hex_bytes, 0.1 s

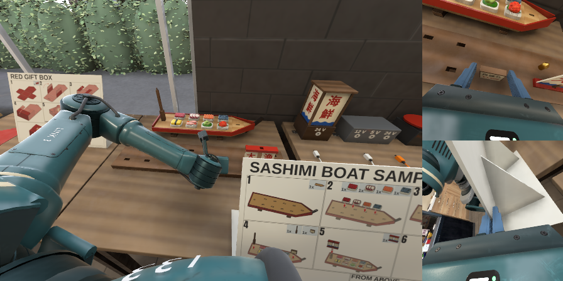R 446 314 81, -88 44 -18, 8 51 86, 3. L 3 412 389, 8 63 77, 100 0 -9, 68. Base. Head 20 40. Camera 1221, 0 64 77, 100 0 0

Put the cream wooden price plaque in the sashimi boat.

800800800800800800FEE8048047FB80080080061A800800800800800
